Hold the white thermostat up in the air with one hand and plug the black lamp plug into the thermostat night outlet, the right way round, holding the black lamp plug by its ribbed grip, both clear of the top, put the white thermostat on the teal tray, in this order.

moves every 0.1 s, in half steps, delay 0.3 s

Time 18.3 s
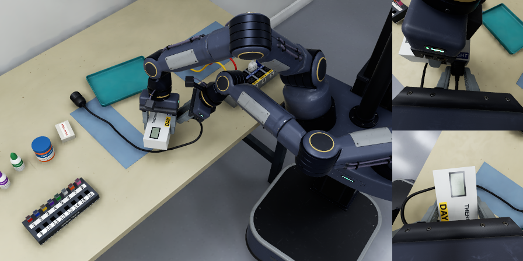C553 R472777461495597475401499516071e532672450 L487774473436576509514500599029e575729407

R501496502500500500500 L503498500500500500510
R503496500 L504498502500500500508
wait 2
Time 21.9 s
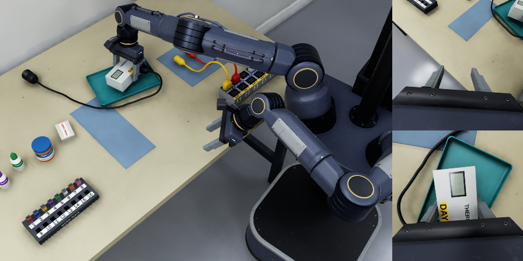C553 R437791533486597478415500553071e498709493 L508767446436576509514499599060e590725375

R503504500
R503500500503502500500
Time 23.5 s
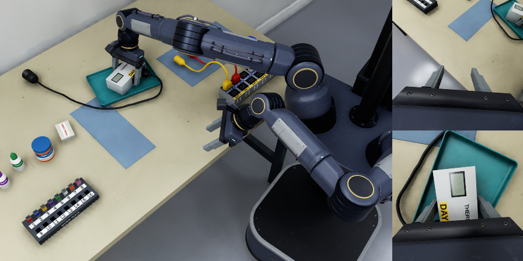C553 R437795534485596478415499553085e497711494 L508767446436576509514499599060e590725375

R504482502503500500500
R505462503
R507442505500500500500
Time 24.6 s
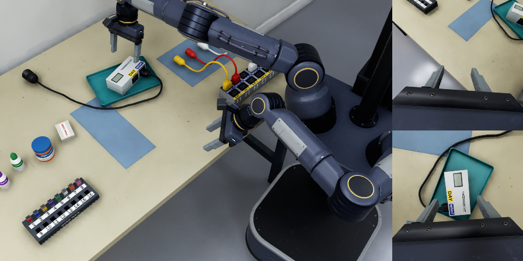C553 R439769537485597479415498553085e502698494 L508767446436576509514499599060e590725375

hold
hold
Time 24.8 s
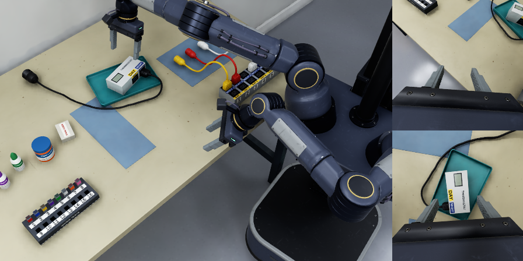C553 R439766537486597479415499553085e502697494 L508767446436576509514499599060e590725375

hold
hold
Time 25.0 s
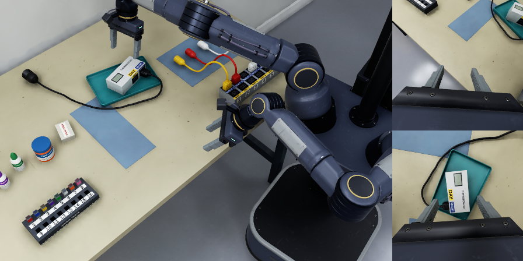C553 R439766537486597479415499553085e503697494 L508767446436576509514499599060e590725375

hold
hold
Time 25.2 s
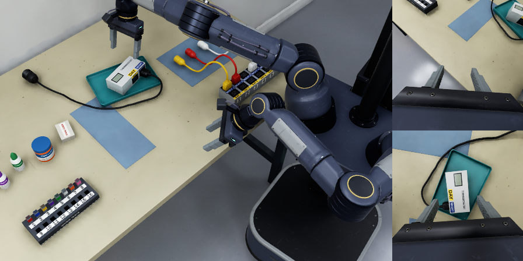C553 R439766537486597479415499553085e503697494 L508767446436576509514499599060e590725375

hold
hold
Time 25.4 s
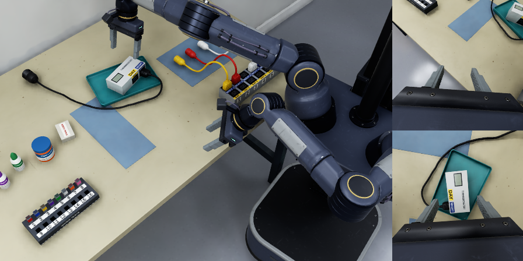C553 R439766537486597479415499553085e503697494 L508767446436576509514499599060e590725375

hold
hold
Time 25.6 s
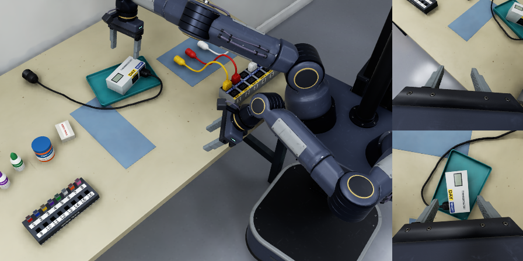C553 R439766537486597479415499553085e503697494 L508767446436576509514499599060e590725375

done
